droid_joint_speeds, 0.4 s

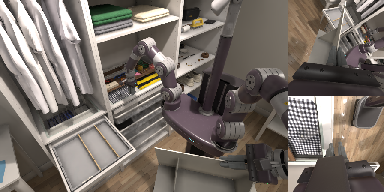R joints 82 20 26 100 2 35 83, 112 -554 138, 1 2 -100, -23 97 1, 17. L joints 50 -3 18 89 -139 -104 -90, 327 285 462, 23 -72 -65, -70 -59 40, 7. Torso joints 800. Base. Camera 685 348 959, -48 -62 -63, -77 63 -4

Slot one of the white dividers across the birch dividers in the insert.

[0.24, 0.44, -0.21, -0.58, -0.01, 0.35, 0.31, 0.82, 0.01, 0.01, 0.00, -0.01, 0.00, 0.00, 0.00, 1.00, 0.000, 0.000, 0.000, 0.000]
